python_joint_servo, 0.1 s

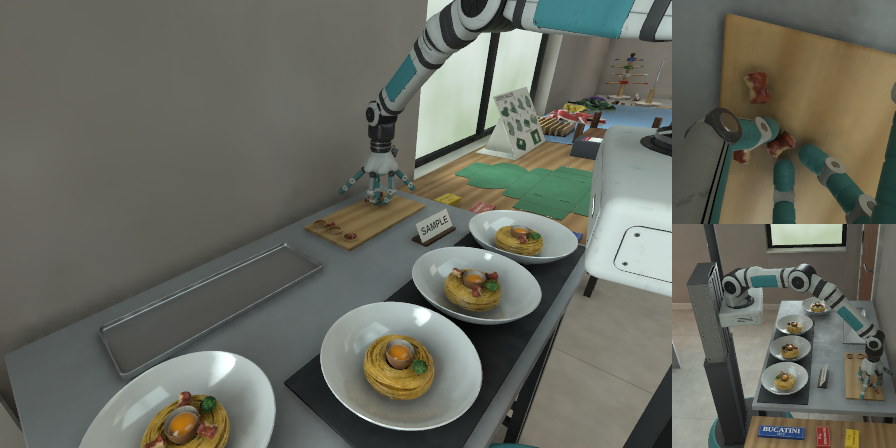R joints 29 72 59 0 49 -157, 655 -331 22, 0 0 -100, -61 79 0, 26, tips 0 -21 147, 113 -36 129, 12 17 147, -12 17 147, -113 -37 129. Torso joints 829. Base. Camera 201 557 456, 51 -73 -46, -83 -56 -3
arm.servo_j([0.510, 1.261, 1.026, 0.005, 0.851, -2.743])
arm.gripper.move(0.026)
arm.move_thumb(0.000, -0.021, 0.147)
arm.move_index(0.113, -0.036, 0.129)
arm.move_middle(0.012, 0.017, 0.147)
arm.move_ring(-0.012, 0.017, 0.147)
arm.move_little(-0.113, -0.037, 0.129)
torso.move(0.829)
base.move(0.000, 0.000, 0.000)

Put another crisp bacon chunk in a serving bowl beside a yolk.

arm.gripper.move(0.019)
arm.move_thumb(0.000, -0.016, 0.147)
arm.move_index(0.112, -0.036, 0.130)
arm.move_middle(0.009, 0.013, 0.147)
arm.move_ring(-0.009, 0.013, 0.147)
arm.move_little(-0.112, -0.037, 0.129)
